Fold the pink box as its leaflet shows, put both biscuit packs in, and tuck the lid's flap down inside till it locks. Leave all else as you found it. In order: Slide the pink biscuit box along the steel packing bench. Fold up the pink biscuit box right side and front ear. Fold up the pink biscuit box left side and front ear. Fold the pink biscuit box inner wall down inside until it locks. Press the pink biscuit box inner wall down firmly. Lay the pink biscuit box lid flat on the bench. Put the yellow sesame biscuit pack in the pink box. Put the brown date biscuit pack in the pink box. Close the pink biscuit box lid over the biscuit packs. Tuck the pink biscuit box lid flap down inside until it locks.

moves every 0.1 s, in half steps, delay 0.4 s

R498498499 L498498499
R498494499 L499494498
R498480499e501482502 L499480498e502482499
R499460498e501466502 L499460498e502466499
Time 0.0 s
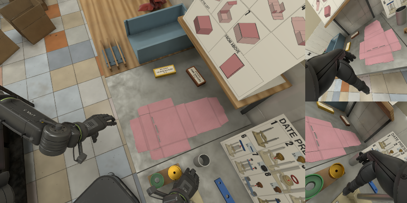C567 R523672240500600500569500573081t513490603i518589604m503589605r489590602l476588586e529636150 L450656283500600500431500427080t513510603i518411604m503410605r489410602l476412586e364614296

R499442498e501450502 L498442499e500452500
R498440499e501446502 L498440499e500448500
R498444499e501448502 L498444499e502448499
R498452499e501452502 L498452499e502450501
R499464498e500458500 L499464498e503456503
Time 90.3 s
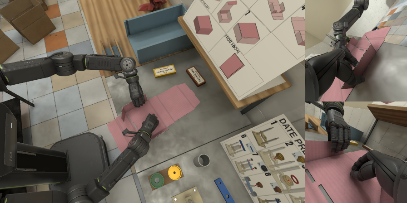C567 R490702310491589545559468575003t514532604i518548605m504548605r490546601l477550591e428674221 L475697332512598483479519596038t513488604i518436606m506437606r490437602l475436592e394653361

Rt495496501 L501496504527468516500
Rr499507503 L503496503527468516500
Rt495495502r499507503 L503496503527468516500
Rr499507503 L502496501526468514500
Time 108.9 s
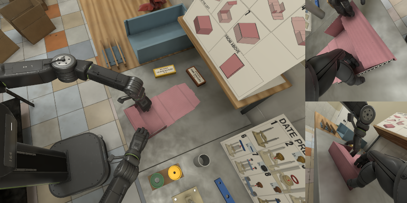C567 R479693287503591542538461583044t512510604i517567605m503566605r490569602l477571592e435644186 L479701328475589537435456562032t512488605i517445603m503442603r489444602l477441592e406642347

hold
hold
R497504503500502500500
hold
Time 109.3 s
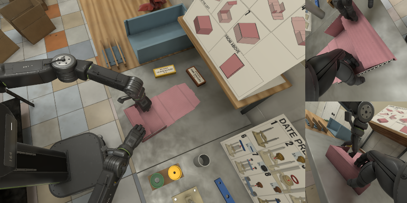C567 R474692291508590543557461572046t512510604i517568605m503568605r490569602l477571592e432652187 L479701328475589537435456562032t512488605i517445604m503442603r489444602l477441592e406642347

Rm501500500
hold
Rt500501500i500499500m500499500r500499500l500498500
R494504510499504502500t500507500i500493500m500499500r500493500l500493500
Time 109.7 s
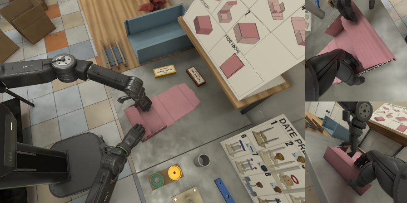C567 R474692292509590543559460570045t512510604i517568605m503568606r490569602l477571592e432653187 L479701328475589537435456562032t512488605i517445603m503442603r489444602l477441592e406642347

R491504521500512506500t500502500i500498500l500494500e503516518
R489504530498520509500t501507500i500497500m500498500e501528529
R488502534498524509500r500499500
R488502534498526509500t501507499i500497499m500496499l500497500
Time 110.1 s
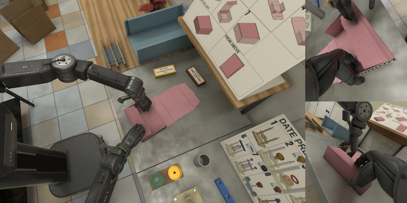C567 R474692292509590543559460570045t512510604i517568605m504568605r490569602l477570592e432653187 L479701328475589537435456562032t512488605i517445603m503442603r489444602l477441592e406642347

R488502534498526509500t500505499i500497499
R488504534498526509500i500497500m500497500l500497500
R488502534498524509500t500503499i500498500m500497500l500497500
R491508527495518512500t500504499i500497500m500496500l500498500
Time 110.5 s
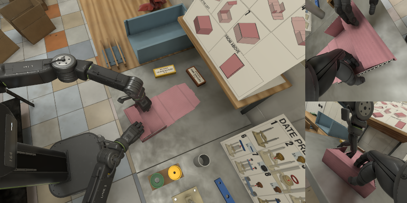C567 R473692296510590541568463564036t513517604i517564605m504567605r489564602l477565592e432657190 L479701328475589537435456562032t512488605i517445603m503442603r489444602l477441592e406642347

R492514519493512514500t500505500i500496500m500496500r500499500
R497522511490504517500t500505500m500496500l500498500
R498528507487502520500t500500501i500499500
R499534504487500520500
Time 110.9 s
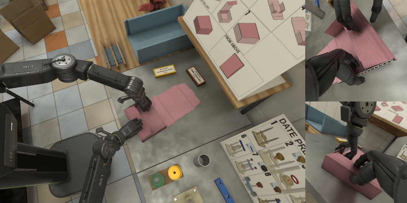C567 R472692301511592539579468552027t513522603i517560605m504564605r490564602l477560592e432663198 L479701328475589537435456562032t512488605i517445603m503442603r489444602l477441592e406642347

R497538503488500518500
R496538501491500515500
R496538501491500515500m500498500
R496530499
